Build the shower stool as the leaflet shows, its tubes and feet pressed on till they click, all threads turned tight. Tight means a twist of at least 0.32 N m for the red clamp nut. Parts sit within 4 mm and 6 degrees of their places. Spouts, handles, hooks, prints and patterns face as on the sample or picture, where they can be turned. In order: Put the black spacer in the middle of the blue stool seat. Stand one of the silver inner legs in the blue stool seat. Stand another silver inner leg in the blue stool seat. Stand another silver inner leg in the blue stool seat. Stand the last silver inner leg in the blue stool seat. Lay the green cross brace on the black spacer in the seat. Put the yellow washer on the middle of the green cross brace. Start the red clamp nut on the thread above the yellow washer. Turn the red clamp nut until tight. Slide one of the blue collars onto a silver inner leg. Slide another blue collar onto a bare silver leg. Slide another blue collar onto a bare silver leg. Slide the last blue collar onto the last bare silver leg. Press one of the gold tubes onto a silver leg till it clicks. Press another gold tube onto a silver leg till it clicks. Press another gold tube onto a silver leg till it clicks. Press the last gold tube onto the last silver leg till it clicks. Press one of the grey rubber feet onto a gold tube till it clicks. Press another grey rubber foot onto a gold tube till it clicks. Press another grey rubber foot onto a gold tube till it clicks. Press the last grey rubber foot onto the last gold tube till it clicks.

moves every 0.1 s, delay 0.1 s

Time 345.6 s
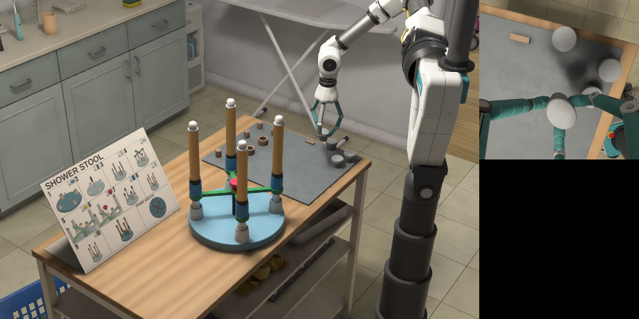C533 R573818789499600500560500420026t500481697i517510698m483510698e638683790

R501511499e497513500
R501521499e495521500
R500528499i459477478m542475477e494526501
R501530498e494528501
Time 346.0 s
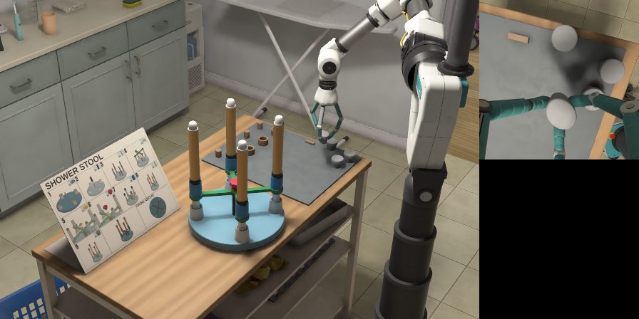C533 R573823789500600500560500420026t500481697i517510698m483510698e636688790

R500528498e495528501
R501525498e496525500
R501519499e496519499
hold
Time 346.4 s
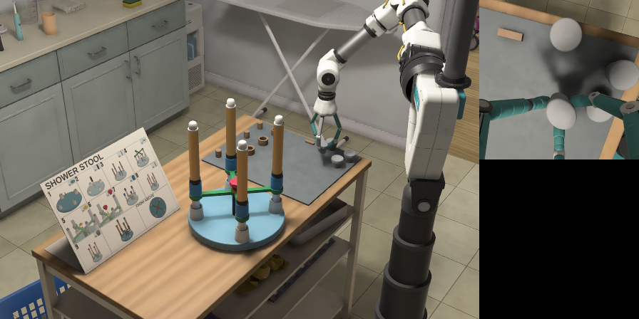C533 R573834789500600500560500420026t500481697i516511698m483510698e635696790

hold
hold
hold
R500499498
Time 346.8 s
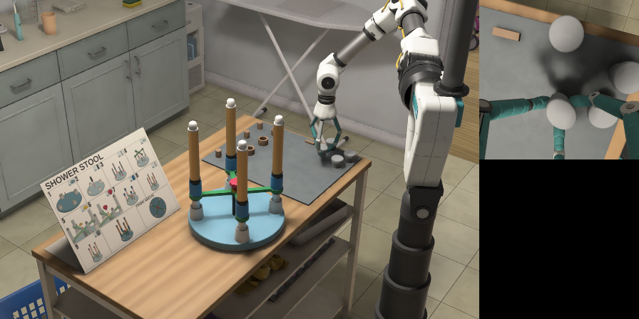C533 R573835789499600500560500420026t500481697i516511698m483510698e635697790

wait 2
Ri460475478m542476477
Re506509501
Re509512501
Re511514501
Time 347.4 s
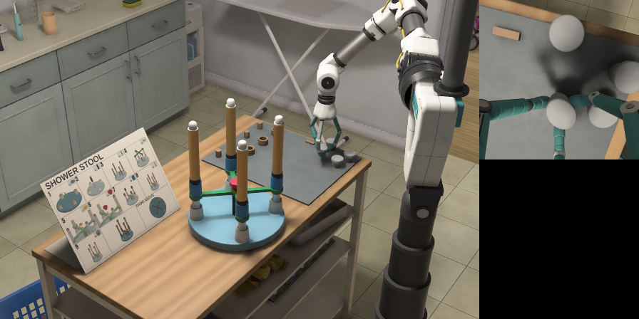C533 R573835789500600500560500420026t500481697i517510698m483510698e636698790

R501499498i459476477e509513500
Re508512500
Re508512500
hold
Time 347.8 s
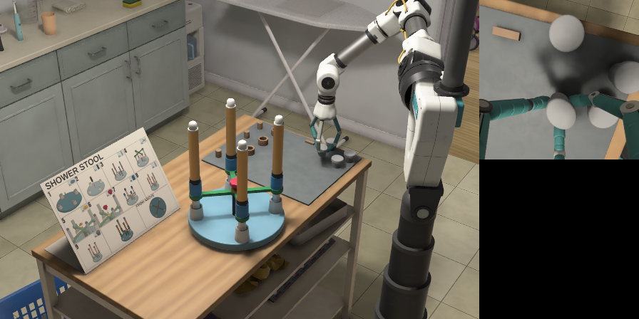C533 R573835789499600500560500420026t500481697i517510698m483510698e639702790

Re507511500
Rm543475476
Re507511500
hold
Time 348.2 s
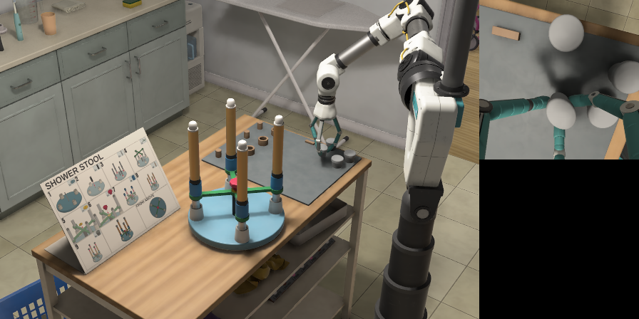C533 R573835789499600500560500420026t500481697i517510698m483510698e642705790

Re505511500
Re506512500
hold
Ri458477476m542475476e505511500
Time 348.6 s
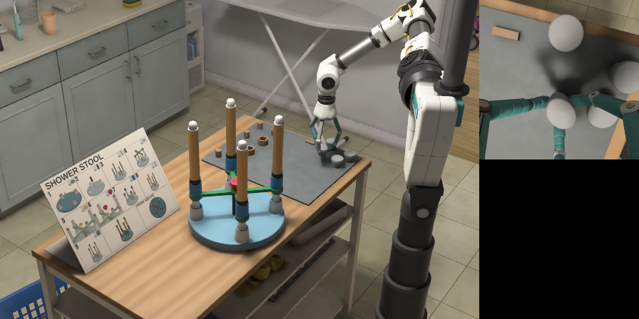C533 R573835789499600500560500420026t500481697i517510698m483510698e644708790

hold
Re505510500
Ri458476476m544475475
Re505509500
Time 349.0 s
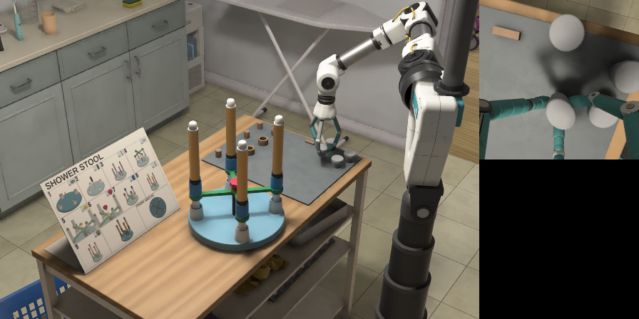C533 R573835789500600500560500420026t500481697i516510697m482510698e646710789

hold
hold
hold
hold
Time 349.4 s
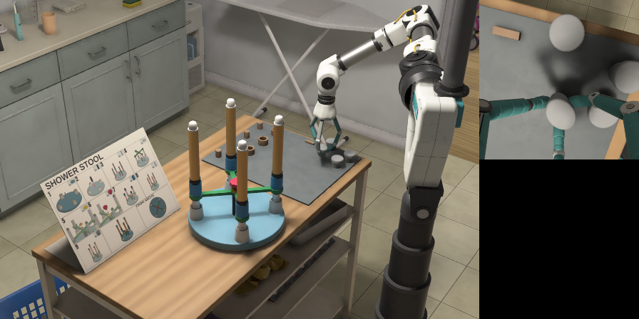C533 R573835789499600500560500420026t500481697i516510697m483510698e647712789

hold
R501489499
R501477499
R500461498t500530489i458475476m545476475e517496496
R499448496e520496494
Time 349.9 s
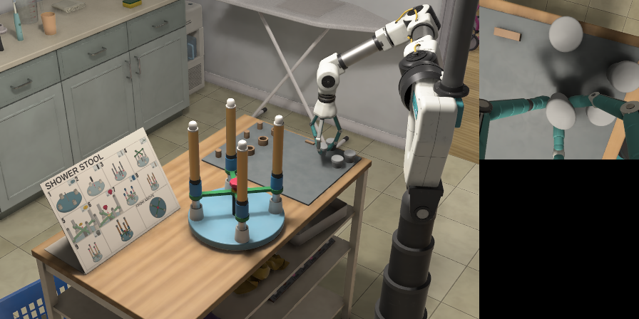C533 R573831789500600500560500420026t500481697i516510697m483510698e650710788

R496440492
R492437487
R485438478
R479442471500500499500
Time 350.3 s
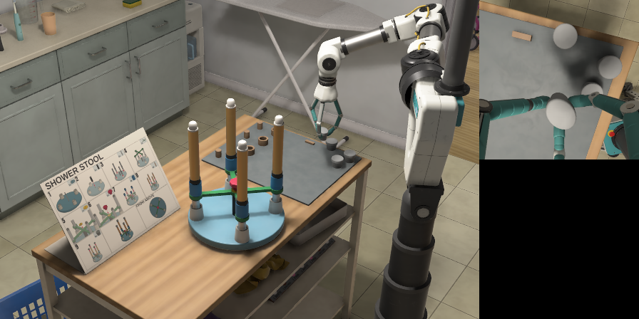C533 R570809786499600500560501420026t500481697i516510697m483510698e656709787

R473450462t500529490i459475477m544476476
R469458456499500499500
R466465452
R464469450499500499500i459477478m542477477
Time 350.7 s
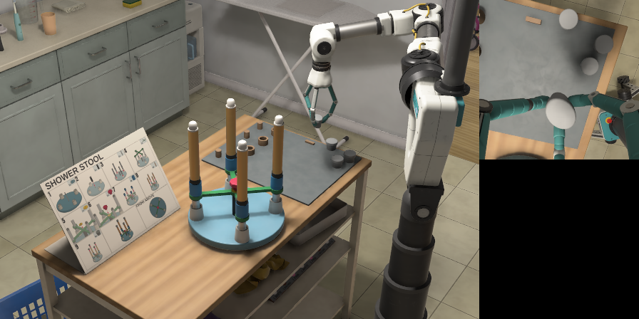C533 R562795774500600500560500420026t500481697i517509697m484510698e647710789

R463471449t500528490i460478478m541477477
R462472449
R462472449t500527490i461478479m540477478
R462472449499500500500
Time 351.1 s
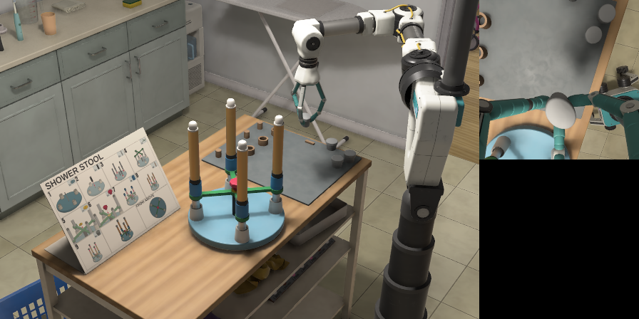C533 R549786757501600499560499420026t500481697i517509697m483510698e628712791

R461471450
R459471452499500499500t500529490i460478478m541477477
R457471454
R456471456
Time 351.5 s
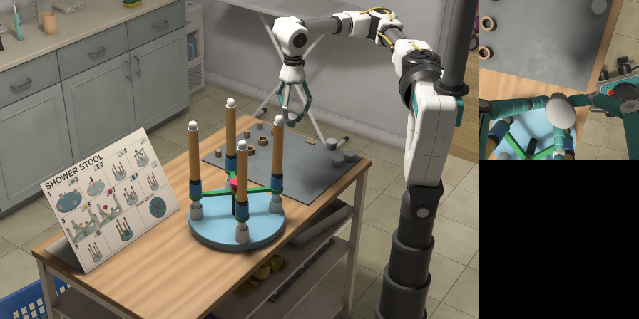C533 R533775739502600498559498420026t500481697i517509697m483510698e604714789

R454471458e439491482
R453471459e442488479
R452471461
R450471463499500500500t500528490i461478479m540477478
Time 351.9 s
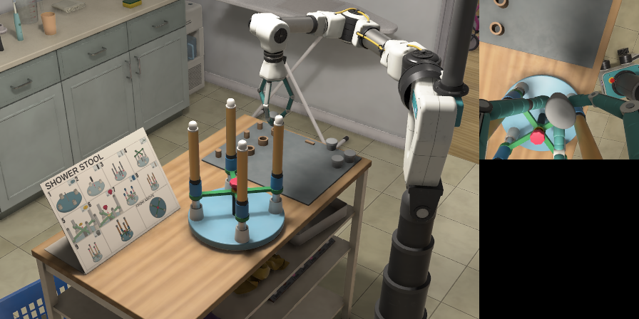C533 R519767727502600498560497420026t500481697i517510697m483510698e582711781

R449471465
R447472467
R447472469e455482464
R446472470500500500500e457474460
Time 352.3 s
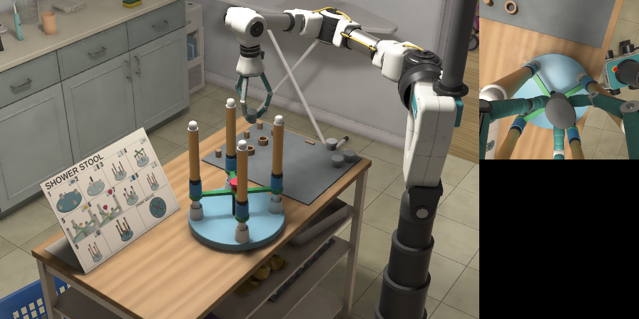C533 R501757715503600497560496420026t500480697i517510697m483510698e564706769

R446471470e460472457
R445471471e461476453
R445472471e463479449
R446472471499500501500
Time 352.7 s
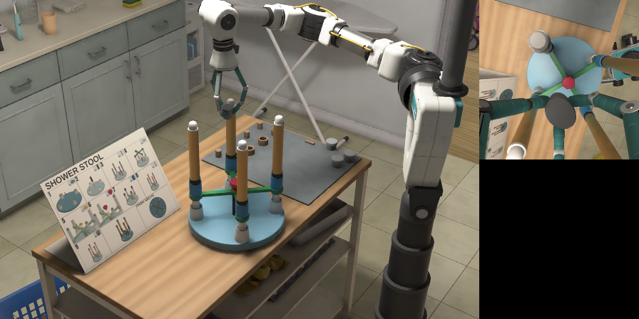C533 R482748705504600497560495420026t500480697i517510697m483510698e550697752

R449477472
R454483475
R468497482
R482507489
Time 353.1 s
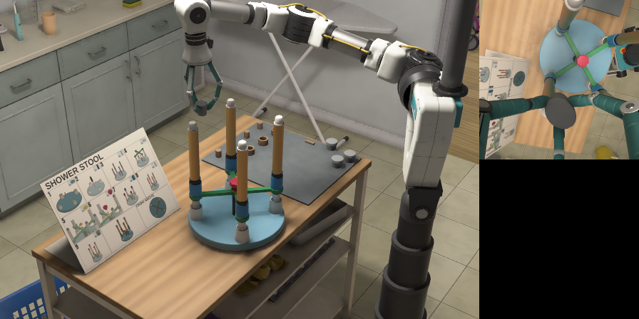C533 R464741696504600495560494420026t500480697i517510697m483509698e539692733

R493510496
hold
hold
hold
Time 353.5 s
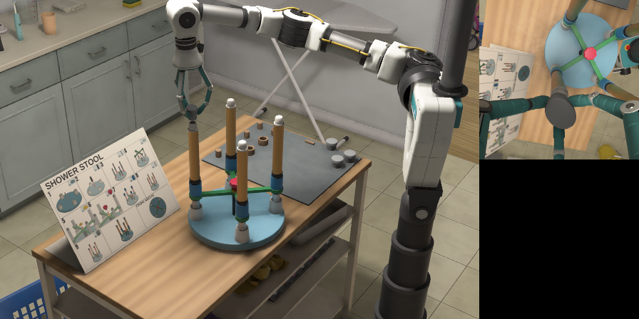C533 R461744695503600496560495420026t500480697i517510697m483509698e539694731

R502499498
hold
R502501497
R503505496
R503509495
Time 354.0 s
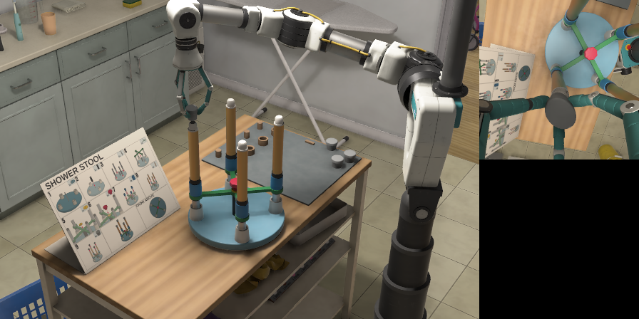C533 R461745694503600496560495420026t500480697i517510697m483510698e539694732

R503512496i461477479m541476477
R502513498t500530489i460476478m542475476
R502513499
R502512499t500532488i458476476m543475475
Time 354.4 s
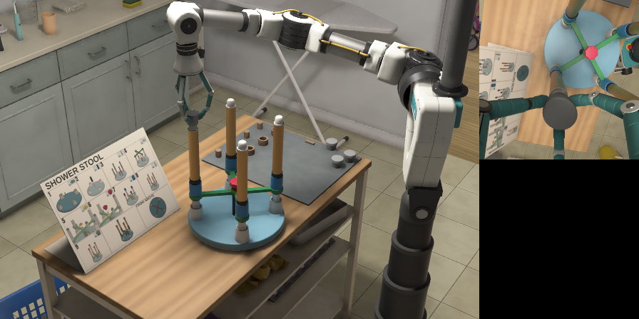C533 R461750694503600496560495420028t500479698i518510697m483510698e539696733

R502512499t500533487i457475475m544474474
R502512499t500534487i455474474m546473473
R502512499t500535486i453473473m547472471
R502513499t500536486i453473472m548471471
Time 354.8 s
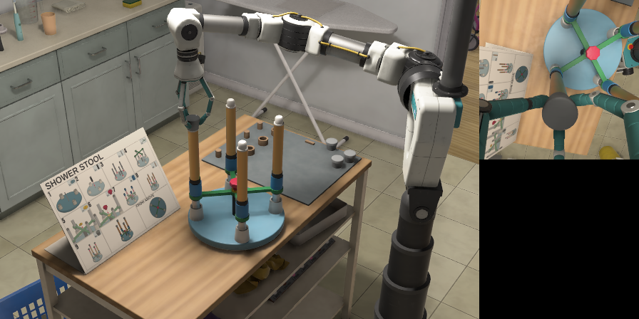C533 R462753694503600496560495420029t500479698i518510697m482511698e539698734

R500514499
R499515499t500539483i453473474m548472473
R499514500
hold
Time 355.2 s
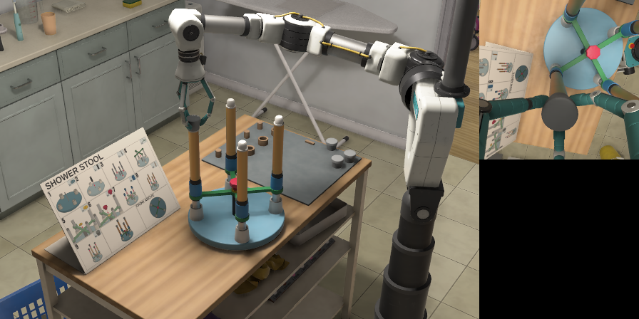C533 R462753694502600495560495420030t500481697i519511697m481512698e539699734

hold
hold
R500508500
R500503500
R500499499
